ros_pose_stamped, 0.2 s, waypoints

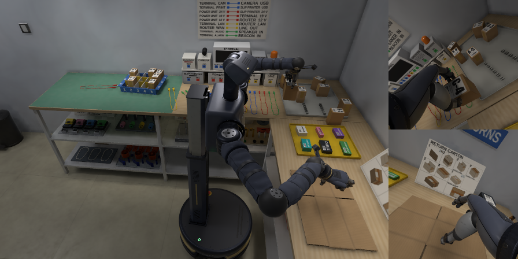R 557 -192 160, 17 27 -95, 98 0 17, 89, tips 15 -5 125, 24 99 126, 6 98 125, -10 40 67, -21 39 59. L 419 565 246, 1 0 -100, 2 -100 0, 48, tips 15 -16 124, 24 -78 125, 6 -78 125, -10 -43 56, -22 -42 51. Base. Camera 113 -1054 1091, -18 76 -62, 98 20 -3
right_pose: {position: {x: 0.5568, y: -0.1923, z: 0.1604}, orientation: {x: -0.689, y: -0.706, z: -0.157, w: 0.036}}
right_gripper: {position: 0.0888}
right_thumb: {thumb_x: 0.0149, thumb_y: -0.0053, thumb_z: 0.1247}
right_index: {index_x: 0.0237, index_y: 0.0986, index_z: 0.1256}
right_middle: {middle_x: 0.0059, middle_y: 0.0985, middle_z: 0.1254}
right_ring: {ring_x: -0.0095, ring_y: 0.0400, ring_z: 0.0665}
right_little: {little_x: -0.0214, little_y: 0.0392, little_z: 0.0595}
left_pose: {position: {x: 0.4188, y: 0.5655, z: 0.2455}, orientation: {x: -1.000, y: -0.010, z: -0.003, w: 0.002}}
left_gripper: {position: 0.0477}
left_thumb: {thumb_x: 0.0148, thumb_y: -0.0158, thumb_z: 0.1243}
left_index: {index_x: 0.0238, index_y: -0.0784, index_z: 0.1250}
left_middle: {middle_x: 0.0062, middle_y: -0.0785, middle_z: 0.1252}
left_ring: {ring_x: -0.0100, ring_y: -0.0431, ring_z: 0.0558}
left_little: {little_x: -0.0218, little_y: -0.0419, little_z: 0.0508}
base: {forward: 0.0000, left: 0.0000, turn_left: 0.000}

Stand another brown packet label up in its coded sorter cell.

right_pose: {position: {x: 0.5558, y: -0.1927, z: 0.1611}, orientation: {x: -0.691, y: -0.706, z: -0.155, w: 0.037}}
right_gripper: {position: 0.0889}
right_index: {index_x: 0.0236, index_y: 0.0988, index_z: 0.1255}
right_middle: {middle_x: 0.0059, middle_y: 0.0987, middle_z: 0.1254}
right_ring: {ring_x: -0.0095, ring_y: 0.0400, ring_z: 0.0667}
right_little: {little_x: -0.0214, little_y: 0.0387, little_z: 0.0595}
left_pose: {position: {x: 0.4149, y: 0.5555, z: 0.2473}, orientation: {x: -0.999, y: -0.052, z: 0.000, w: 0.001}}
left_gripper: {position: 0.0334}
left_thumb: {thumb_x: 0.0171, thumb_y: -0.0406, thumb_z: 0.1190}
left_index: {index_x: 0.0227, index_y: -0.0660, index_z: 0.1231}
left_middle: {middle_x: 0.0054, middle_y: -0.0651, middle_z: 0.1214}
left_ring: {ring_x: -0.0102, ring_y: -0.0434, ring_z: 0.0557}
left_little: {little_x: -0.0214, little_y: -0.0419, little_z: 0.0507}
base: {forward: 0.0000, left: 0.0000, turn_left: 0.001}
